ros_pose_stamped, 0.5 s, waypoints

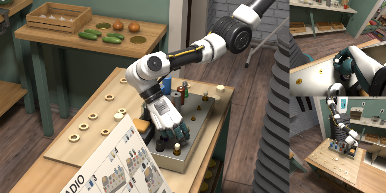R 514 -123 85, -36 10 -93, 22 98 2, 0, tips 15 39 123, 26 60 127, 5 46 121, -10 43 56, -22 42 51. Base. Camera 1200 669 882, -48 -69 -53, -82 57 0
pose: {position: {x: 0.5141, y: -0.1235, z: 0.0852}, orientation: {x: -0.106, y: -0.976, z: -0.029, w: 0.188}}
gripper: {position: 0.0000}
thumb: {thumb_x: 0.0152, thumb_y: 0.0390, thumb_z: 0.1232}
index: {index_x: 0.0264, index_y: 0.0604, index_z: 0.1271}
middle: {middle_x: 0.0054, middle_y: 0.0464, middle_z: 0.1205}
ring: {ring_x: -0.0100, ring_y: 0.0434, ring_z: 0.0557}
little: {little_x: -0.0218, little_y: 0.0418, little_z: 0.0511}
base: {forward: 0.0000, left: 0.0000, turn_left: 0.000}

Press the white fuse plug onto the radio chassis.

pose: {position: {x: 0.5134, y: -0.1231, z: 0.0805}, orientation: {x: -0.106, y: -0.976, z: -0.030, w: 0.188}}
thumb: {thumb_x: 0.0159, thumb_y: 0.0479, thumb_z: 0.1202}
index: {index_x: 0.0231, index_y: 0.0494, index_z: 0.1238}
middle: {middle_x: 0.0056, middle_y: 0.0501, middle_z: 0.1229}
ring: {ring_x: -0.0104, ring_y: 0.0430, ring_z: 0.0556}
little: {little_x: -0.0214, little_y: 0.0418, little_z: 0.0511}
